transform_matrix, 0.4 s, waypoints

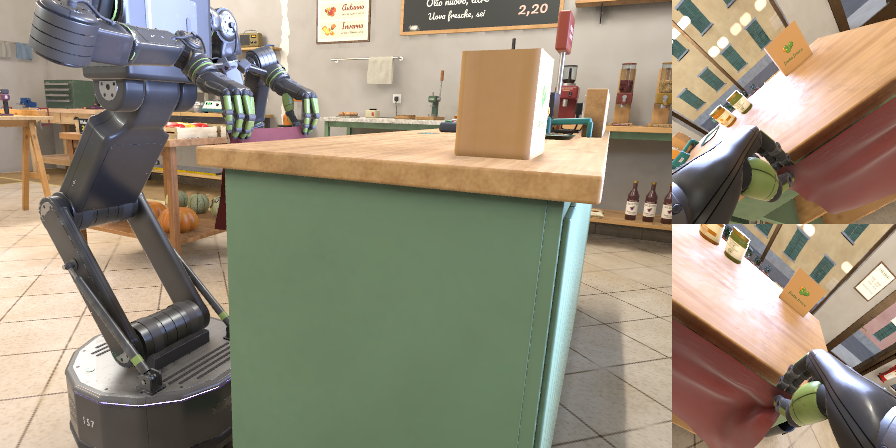R 384 -96 894, 19 1 -98, 98 -1 19, 0, tips 16 39 123, 21 54 125, 4 54 124, -12 49 122, -27 51 110. L 388 141 897, 20 0 -98, -98 0 -20, 0, tips 16 -39 124, 22 -53 126, 4 -53 125, -12 -47 122, -27 -49 110. Camera 1068 -929 948, -46 86 -23, 88 48 2
right matrix: 0.010 0.981 0.193 0.384 1.000 -0.011 0.006 -0.096 0.008 0.193 -0.981 0.894; gripper: 0.000; thumb: 0.016 0.039 0.123; index: 0.021 0.054 0.125; middle: 0.004 0.054 0.124; ring: -0.012 0.049 0.122; little: -0.027 0.051 0.110
left matrix: 0.000 -0.981 0.196 0.388 -1.000 0.000 0.000 0.141 0.000 -0.196 -0.981 0.897; gripper: 0.000; thumb: 0.016 -0.039 0.124; index: 0.022 -0.053 0.126; middle: 0.004 -0.053 0.125; ring: -0.012 -0.047 0.122; little: -0.027 -0.049 0.110

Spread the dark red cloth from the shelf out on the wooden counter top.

right matrix: 0.006 0.984 0.179 0.403 1.000 -0.007 0.007 -0.108 0.008 0.179 -0.984 0.924; thumb: 0.017 0.046 0.121; index: 0.021 0.050 0.123; middle: 0.004 0.052 0.124; little: -0.027 0.053 0.110
left matrix: 0.000 -0.985 0.174 0.407 -1.000 0.000 0.002 0.128 -0.002 -0.174 -0.985 0.927; thumb: 0.016 -0.048 0.120; index: 0.021 -0.047 0.123; middle: 0.005 -0.051 0.124
